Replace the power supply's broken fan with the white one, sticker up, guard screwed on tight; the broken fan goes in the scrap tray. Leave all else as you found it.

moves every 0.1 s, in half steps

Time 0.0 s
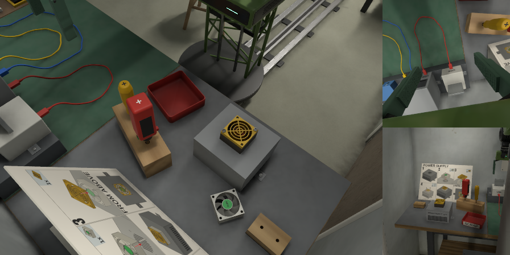C557 R434595371500600500575500434104e489479458

hold
B500500504
B500500516
B500500531
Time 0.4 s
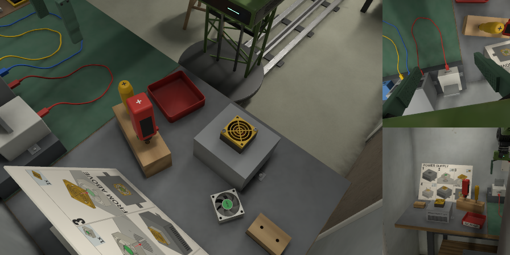C557 R439595367500600500577500437104e491479457

B500500545
B499500556
B499500564
B499500569
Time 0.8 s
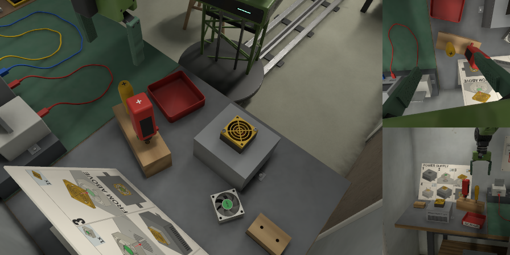C557 R472595352500600500587500451104e505479449

B500500569
B500500566
B500500561
B500500552
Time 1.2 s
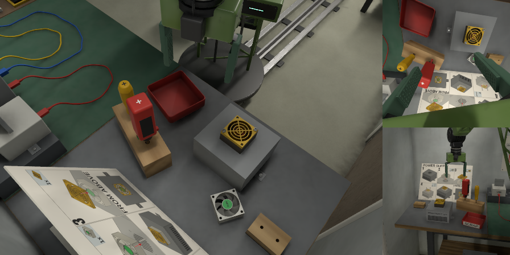C557 R511595341500600500595500470104e525479443

B500500539
B500500524
B500500510
hold
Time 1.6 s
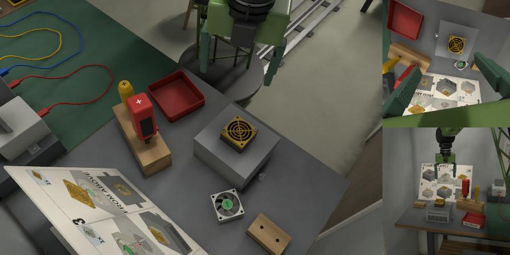C557 R524595340500600500597500476104e533479442

hold
hold
hold
R492500497500502500472
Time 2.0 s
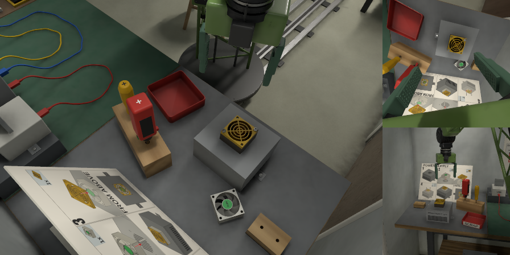C557 R523595340500600500597500475104e533479442

R482500493499504501500
R473502490497510500500
R469504489496518501500
R465506487494526503500
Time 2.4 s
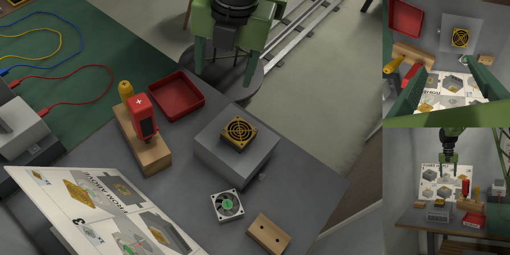C557 R517595337499600498594500465076e531479441

R468504487491530503500
R468504487491532503500
R469506489491534506500
R469508489493534507500
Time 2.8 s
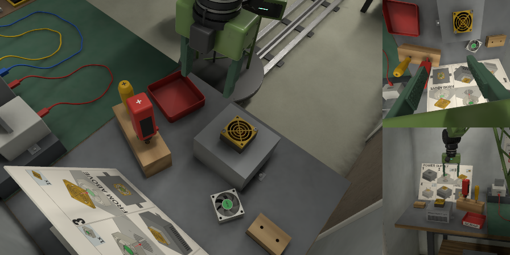C557 R510597334495600492582500443076e529480440

R470506490493534507500
R470508490494534506500
R470510490494532506500
R468512490493532507500
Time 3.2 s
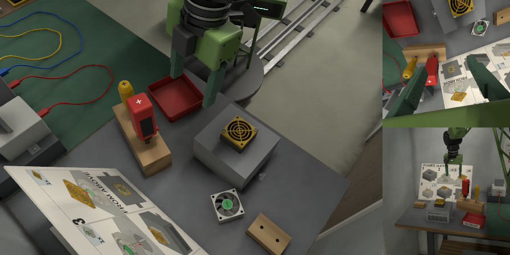C557 R503599332488599490565500424076e527481439

R468514490493530507500
R468522490496526507500
R469528491499520504500
R480528494499510501500
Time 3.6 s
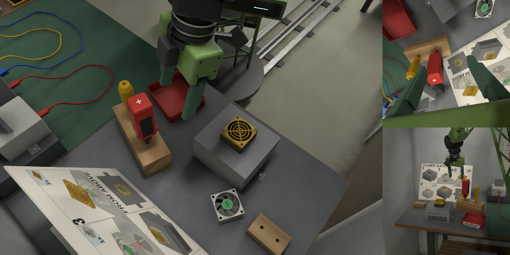C557 R497604330483598490550500413076e525483435

R490522499499502501500
R497510500
hold
R500500500
hold
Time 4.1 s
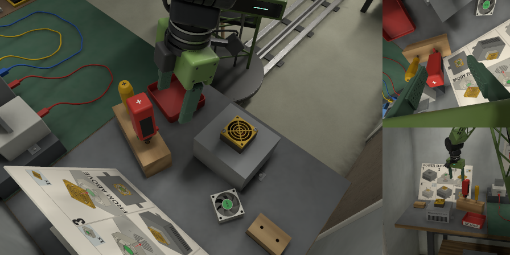C557 R496606330482598490550500413076e525484434

R500502500
R500510500
R500524500
R499548501500498500500
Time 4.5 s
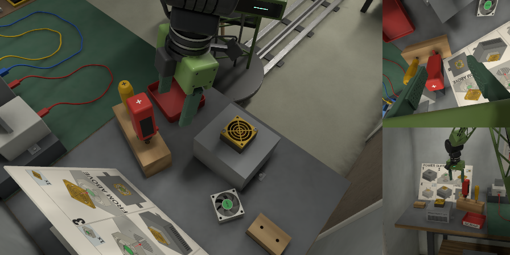C557 R496610330482598489550500413076e524485433

R499568501
R499582501500498500500
R500588500
R500588500
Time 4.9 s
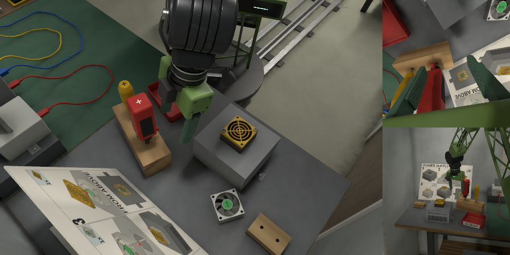C557 R496629330482598489551500414076e523491425

R499580499
R494560497
R492540494
R487520493
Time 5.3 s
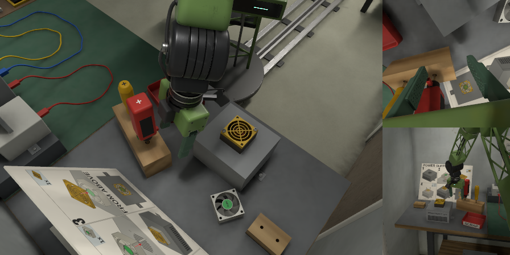C557 R494641329482598490551500414076e521497417

R483504491
R484498490
R489500491
R492502494
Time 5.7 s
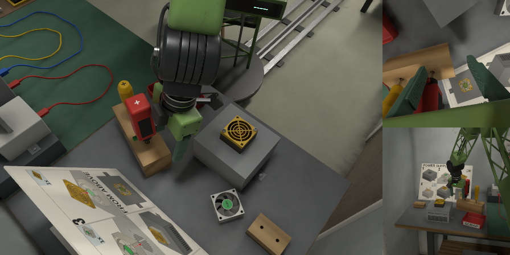C557 R491641327482598489551500414076e519498416

R496500499
hold
hold
R506490506
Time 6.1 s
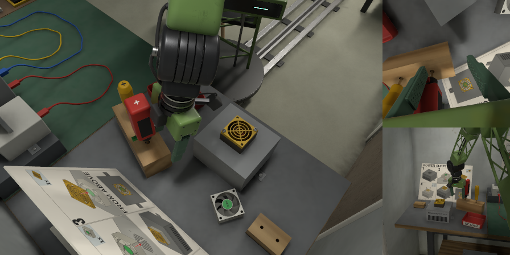C557 R491640327482598489551500414076e519498416

R511478514
R507464524503500497500
R498460530504500493500
R490466532506500489500
